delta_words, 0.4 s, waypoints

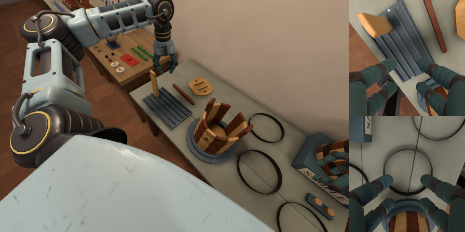R 454 386 25, 0 100 0, -63 0 -77, 35, tips 19 -26 131, 19 26 131, -19 26 131, -19 -26 131. L -41 359 472, 1 100 0, 98 -1 18, 26, tips 19 21 131, 19 -21 131, -19 -21 131, -19 21 131. Base. Head 32 59. Camera 628, 0 86 51, 100 0 0

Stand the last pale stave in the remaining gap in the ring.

R right 0 tipaway 0 open 1t500500500i500500500m500500500r500500500 L left 77 down 30 away 50 ccw 31 open 1i500499500m500501500r500500500 B500500500
